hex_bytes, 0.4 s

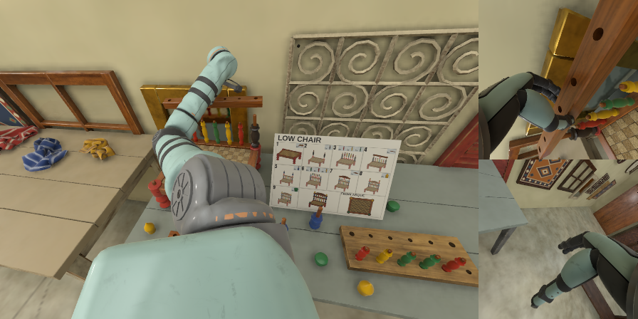R 533 312 -217, -1 100 0, 99 1 15, 81, tips 13 -10 103, 18 89 104, 3 90 105. L -133 355 717, -47 88 1, -4 -1 -100, 30, tips 13 -18 104, 21 -60 105, 5 -61 106. Base. Head 81 43. Camera 711, -5 69 72, 100 7 0

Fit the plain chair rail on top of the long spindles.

7FA8028028008008000008008008008008008008008008008417FD889800800800D18800800800800800800800800800800800800800800
